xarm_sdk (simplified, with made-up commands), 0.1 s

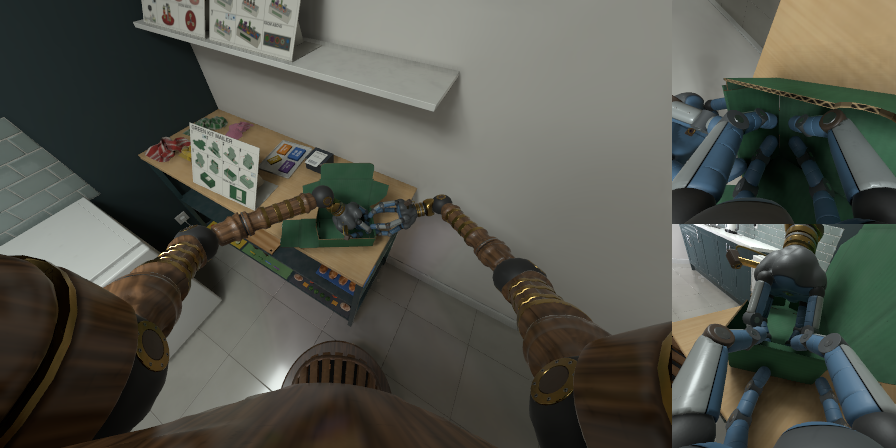R 685 -110 68, -17 94 -29, 87 0 -50, 112, tips 0 -48 182, 28 -1 181, 6 84 182, -43 0 179. L 665 -66 30, 10 -59 -80, -79 45 -42, 28, tips 0 23 178, 26 0 180, 2 -25 179, -24 0 178. Base. Head 5 55. Camera 103 5 859, 57 5 -82, 9 -100 0
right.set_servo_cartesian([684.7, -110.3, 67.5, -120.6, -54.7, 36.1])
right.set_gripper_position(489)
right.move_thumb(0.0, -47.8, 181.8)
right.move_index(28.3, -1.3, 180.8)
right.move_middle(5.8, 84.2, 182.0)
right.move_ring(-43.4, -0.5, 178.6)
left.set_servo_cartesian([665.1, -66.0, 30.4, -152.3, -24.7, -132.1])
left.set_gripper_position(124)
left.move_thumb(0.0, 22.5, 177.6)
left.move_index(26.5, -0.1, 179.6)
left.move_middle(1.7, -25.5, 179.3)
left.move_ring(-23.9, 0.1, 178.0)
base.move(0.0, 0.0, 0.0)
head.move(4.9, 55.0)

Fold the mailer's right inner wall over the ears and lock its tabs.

right.set_servo_cartesian([680.6, -106.3, 47.6, -123.0, -57.2, 38.1])
right.set_gripper_position(422)
right.move_thumb(0.0, -30.2, 176.3)
right.move_index(13.4, 5.6, 173.9)
right.move_middle(3.8, 81.8, 182.4)
right.move_ring(-36.9, 7.0, 178.9)
left.set_servo_cartesian([663.7, -62.8, 24.6, -153.0, -24.8, -131.6])
left.set_gripper_position(184)
left.move_thumb(0.0, 37.7, 183.6)
left.move_index(32.5, -6.1, 181.6)
left.move_middle(0.7, -24.8, 179.2)
left.move_ring(-27.8, 3.1, 180.3)
base.move(-0.1, 0.0, 0.0)
